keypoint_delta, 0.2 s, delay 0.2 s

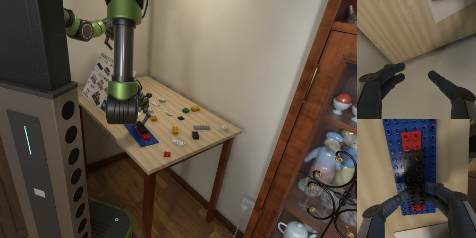R -135 654 1100, -3 100 -1, -85 -3 -53, 25, tips 0 -21 144, 12 21 146, -12 21 145. L -374 418 1661, 10 93 36, -99 13 -7, 44, tips 0 31 145, 12 -30 147, -12 -30 147. Base. Camera 698, 5 48 88, 99 -11 0

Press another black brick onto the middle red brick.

R501512499487500491512501507t500524490i500480493m500482494 L500500501496501499505500500t500500500i500500500m500500500 B500500500
